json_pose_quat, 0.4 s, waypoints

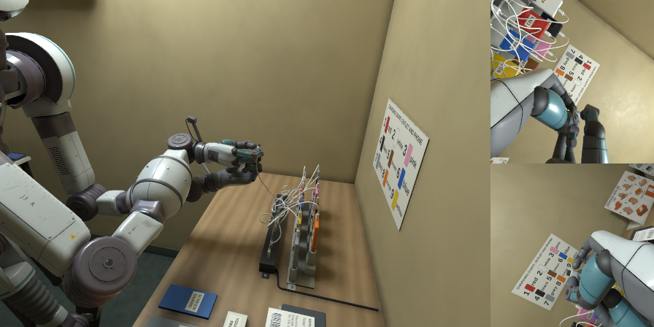R 737 16 373, 96 28 -2, 28 -96 0, 10, tips 24 38 133, 26 79 136, 9 56 80. L 730 17 349, 45 -37 81, -89 -16 42, 0, tips 20 -47 152, 24 -69 156, 9 -56 78. Base. Camera 613 -796 718, 9 90 -44, 100 -9 2
{"right": {"position": [0.737, 0.016, 0.373], "rotation": [0.098, -0.705, -0.103, -0.694], "gripper": 0.010, "thumb": [0.024, 0.038, 0.133], "index": [0.026, 0.079, 0.136], "middle": [0.009, 0.056, 0.080]}, "left": {"position": [0.730, 0.017, 0.349], "rotation": [0.646, 0.307, 0.020, 0.698], "gripper": 0.000, "thumb": [0.020, -0.047, 0.152], "index": [0.024, -0.069, 0.156], "middle": [0.009, -0.056, 0.078]}, "base": [0.000, 0.000, 0.000]}

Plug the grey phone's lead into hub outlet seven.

{"right": {"position": [0.733, 0.015, 0.373], "rotation": [0.097, -0.703, -0.101, -0.698], "gripper": 0.009, "index": [0.026, 0.079, 0.135], "middle": [0.008, 0.056, 0.098]}, "left": {"position": [0.729, 0.015, 0.352], "rotation": [0.646, 0.308, 0.022, 0.698], "thumb": [0.023, -0.059, 0.148], "index": [0.028, -0.049, 0.149]}}
